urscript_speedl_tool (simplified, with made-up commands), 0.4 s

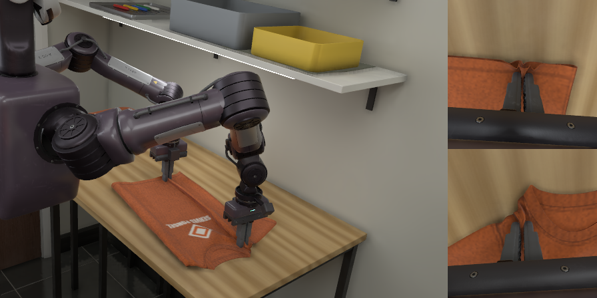R 122 707 1119, 1 100 0, -83 1 -56, 4. L -113 707 1464, 0 100 0, 83 0 56, 3. Base. Camera 722, 4 37 93, 99 -10 0

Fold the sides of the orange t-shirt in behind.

right: speedl(in_tool([0.001, 0.012, -0.022, -0.02, 0.00, 0.00]), a=5)
right: rq_move(251)
left: speedl(in_tool([0.000, -0.012, -0.024, 0.02, 0.00, 0.00]), a=5)
left: rq_move(252)
set_base([0.000, 0.000, 0.000])
